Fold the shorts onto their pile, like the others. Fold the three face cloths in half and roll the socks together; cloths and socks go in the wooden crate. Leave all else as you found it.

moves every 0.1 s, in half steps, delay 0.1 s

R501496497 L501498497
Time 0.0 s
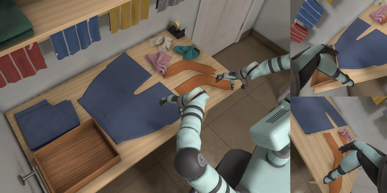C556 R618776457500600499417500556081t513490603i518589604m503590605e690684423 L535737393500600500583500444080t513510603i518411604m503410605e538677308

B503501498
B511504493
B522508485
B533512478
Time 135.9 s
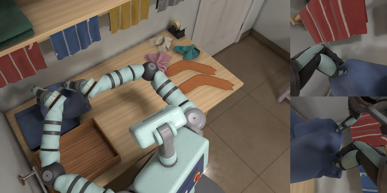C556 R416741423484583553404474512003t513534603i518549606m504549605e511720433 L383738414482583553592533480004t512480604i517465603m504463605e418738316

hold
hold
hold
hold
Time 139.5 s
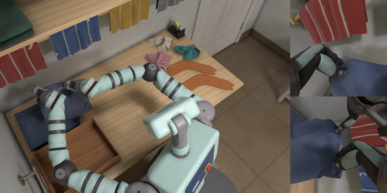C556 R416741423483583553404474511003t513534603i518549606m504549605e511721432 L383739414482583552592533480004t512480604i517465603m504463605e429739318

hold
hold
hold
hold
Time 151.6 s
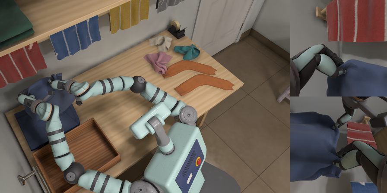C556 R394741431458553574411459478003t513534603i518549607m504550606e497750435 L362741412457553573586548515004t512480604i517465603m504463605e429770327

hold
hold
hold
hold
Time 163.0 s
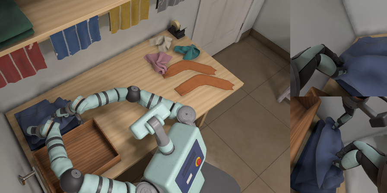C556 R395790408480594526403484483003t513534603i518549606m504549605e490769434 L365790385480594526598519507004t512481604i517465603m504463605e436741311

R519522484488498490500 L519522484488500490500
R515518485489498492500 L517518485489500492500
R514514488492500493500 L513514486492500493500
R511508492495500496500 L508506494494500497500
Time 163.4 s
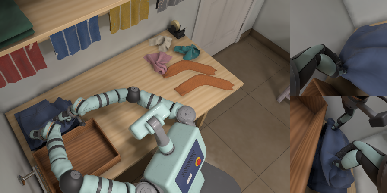C556 R398795404486597518402489484003t513534604i518549606m504549605e490772435 L368795381486597518599513506004t512481604i517465603m504463605e436742310

L505500497
hold
hold
R504500500496500497500 L504500500496498497500
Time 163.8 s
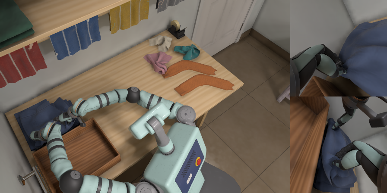C556 R399796403488598517402490484003t513533604i518549606m504548605e490773435 L368796380487598516599512506004t512481604i517465602m504463605e436742310

R505508502493500495500 L504506500492498493500
R507512501489500492500 L504512500491500491500
R507514501489500492500 L504514498491500491500
R507514501489500492500 L504512498489500492500
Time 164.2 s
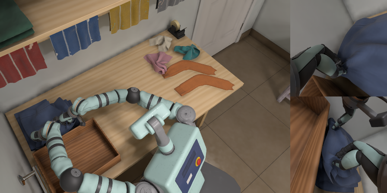C556 R399799403492599511401494484003t513533604i518549606m504548605e490774435 L369799380492599511600508506004t512481604i517466602m504463604e436743312

R508512503490500494500 L504512500492500493500
R505506502495500496500 L503510501495500496500i497517489
R503504501
Rt504531482 L502504499
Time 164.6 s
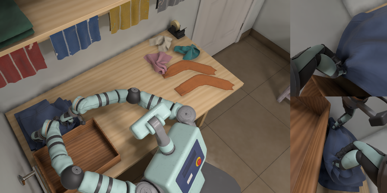C556 R400800403495600505401496485003t513533604i518549607m504548604e490776435 L369800380496600506600504505003t512481604i517466602m504464604e435744315

hold
R501498502 L500498500
hold
hold
hold
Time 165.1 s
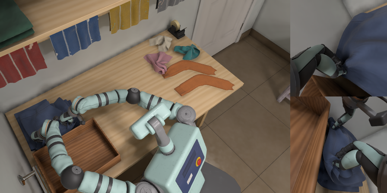C556 R400800403496600505401497485003t513533604i518549606m504548604e490775435 L369800380496600506600503505003t512481604i517466602m504464604e435745316

R504502500500500500500 Lt505462484
Rt502522489i499481492m500496498 Lt504469489i499507495m500501498
R503500501t500497499i500503499m500512501 Lt502491499i501484504m499481503
Rt500474501i502519500m500523501 Lt501512500i502460504m500468502
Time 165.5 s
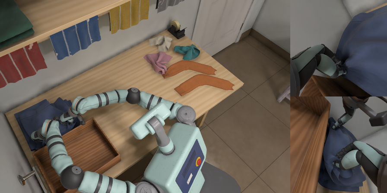C556 R400800403495600505401496485003t512533604i514549606m504549604e490776435 L369800380496600506600503505004t512481604i517465603m504463604e435745315

Rt501469501i503525499 Lt500519500i500461502m500466502
Rt501470500i503527498m500519500 Lt500522499i499468497m501472499
Rt500485499i502520497m500514499 L503498501t501517499i498479496m501479497
Rt500496499i502513497m500511499 Lt501511498i499485496m501485497
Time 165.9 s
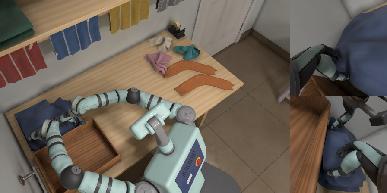C556 R400800403496600505401497485059t513503605i518576605m504573605e490776435 L369800380496600506600503505058t512496604i517426605m504426605e435745315

Rt500502500i501505499m500507499 Lm500492498
Ri499496501 Lt500497500i501505501m500502501
Ri499493502 Lt500484502i501516503m499509502
Ri499493502m500500501 Lt501473500i500523502m499513501
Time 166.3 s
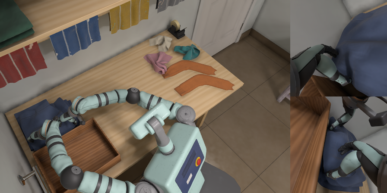C556 R400800403496600505401497485066t513503604i518581604m504581604e490776436 L369801380496600506600503505071t512502603i517419603m504418604e435744315

Rm500499501 Lt502472498i500520500m500512500
Rm500498501 Lt501483498m500509500
Rt500501500i500501500m500501500 Lt500493498i500508499m500508500
Rt500506500i500498500m500499500 Lt500499500m500507500
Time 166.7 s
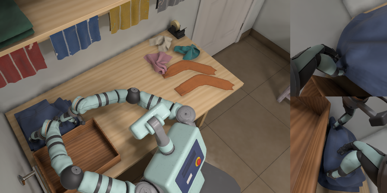C556 R400800403496600505401497485062t513503604i518576606m504579605e490776436 L369800380496600506600504505027t514476603i517440604m504432604e435744315

Rt500511500i500494500m500497500 Lt500502500i500503500
Rt500512500i500492500m500495500 Lt500502501i500501501
Rt500508500m500495500 Lt500502501m500502501
Rm500495500 Lt500502501
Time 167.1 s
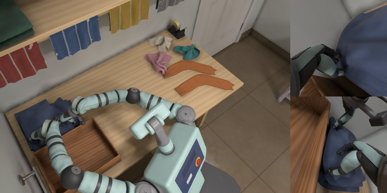C556 R400800403496600505401497485047t513513604i518570606m504576605e490776436 L369800380496600506600504505025t513478604i517443605m504437604e435744315

Ri500497500m500496500 Lm500502500
Rm500496500 Lm500502500
Lm500502500
hold
Rm500498500
R503498501 Lt500501500i501500500
Rt500499500
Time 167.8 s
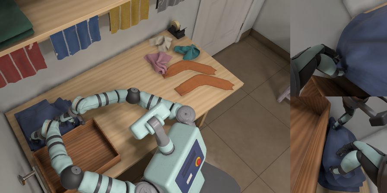C556 R400800403496600505401497485041t513516604i518567606m504570605e490776435 L369800380496600506600504505026t513479604i517443605m504439605e435744315

R503498501
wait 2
R504484503 L504484503
R504468507 L505468504
R507456510 L506456508
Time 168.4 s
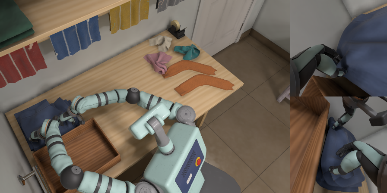C556 R400798404496600505401497484041t513515604i518567606m504569605e490775435 L369798380496600506600503505026t513480604i518443605m504439605e435744315

R510450511500502500500 L507452510
R513448511499508503500t500492500i500505500m500502500 L509450513496502502500t500506500i500493500m500496500
R517452516497514504500t500488500i500509500m500506500 L513450516496506505500t500511500i500487500m500490500
R525454521496518505500 L515452519497508506500t500516500i500483500m500486500
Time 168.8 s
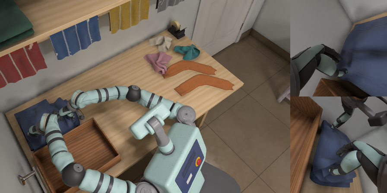C556 R401788406495600505401496489046t513511604i518569606m504570605e491770435 L370788383495600505600504504031t513483604i518439605m504437605e437742317

R534456525494522505500 L517456520496510505500m500489500
R538460530494522505500t500498500 L521460523496510505500
R540466529496520505500 L523466522496508505500
R539474527497516504500 L522474520496508505500
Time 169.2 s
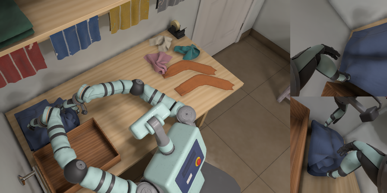C556 R408780412491600502401491505060t513503604i518576606m504575605e495766443 L373780387492600502600508496058t513496604i518425605m504425605e439739320

R533480524497512504500 L517480516497506504500
R520488512498508501500 L511488508
R508494503 L505494502
hold
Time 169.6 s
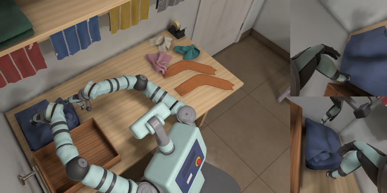C556 R413776416489599501401489513060t513503604i518576606m504575605e499764449 L376776390490599500599510493059t513497604i518425605m503425605e441737322

hold
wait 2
R502496499
hold
hold
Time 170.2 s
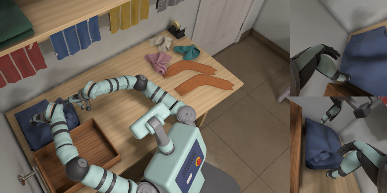C556 R413776416490599501401490513060t513503604i518576606m504575605e499764449 L376776390490600501599510493059t513497604i518425605m503425605e441737322

hold
Lt504498501i500497500m500499500
Lt526483500i500490498m500491500
Lt544461489i502471490m500473498
Lt542443473i504462481m500461491
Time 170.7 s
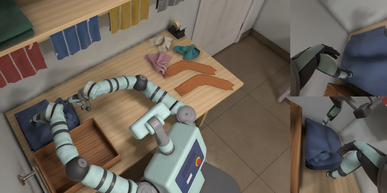C556 R413776416490599501401490513060t513503604i518576606m504575605e499764449 L376776390490600501599510493058t529489606i518418604m503419606e441737322

Lt516436462i504469481m500462484
Lt491449466i502484486m500474483
Lt483470480i501494493
Lt489489493i499500501m500495496
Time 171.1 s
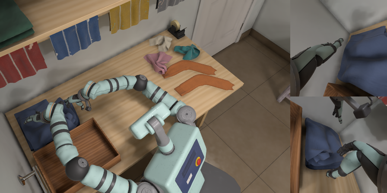C556 R413776416490599501401490513060t513503604i518576606m504575605e499764449 L376776390490600501599510493028t556420567i522383585m503376590e441737322

Lt496503503i495518515m500516511
Lt495517510i491547524m500557516
Lt487529510i494567519m501583490
Lt477537502i498559506m502568465
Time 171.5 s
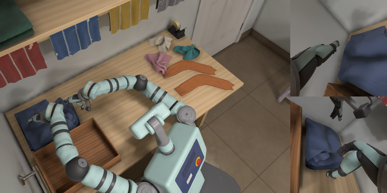C556 R413776416490599501401490513060t513503604i518576606m504575605e499764449 L376776390490600501599510493000t545424571i515411604m503412605e441737322

Lt476532497m502534463
Lt484520496i501514497
Lt490511496i500504499
Lt496503497i500503499m500500495
